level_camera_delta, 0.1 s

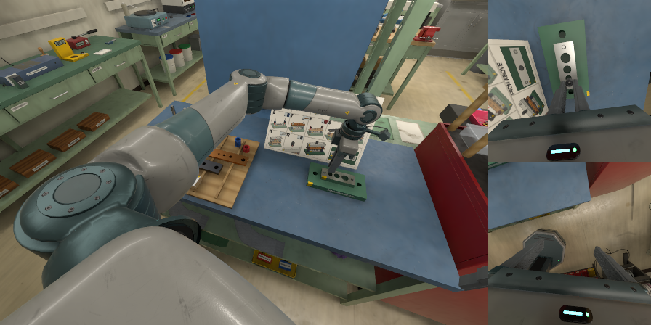R 466 410 16, 0 100 0, 74 0 -67, 128. L 339 558 467, -1 100 0, -33 -1 -94, 17. Base. Head 42 48. Camera 642, 0 75 66, 100 0 0

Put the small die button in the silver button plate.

R500500500 L503512500500501499483 B500500500
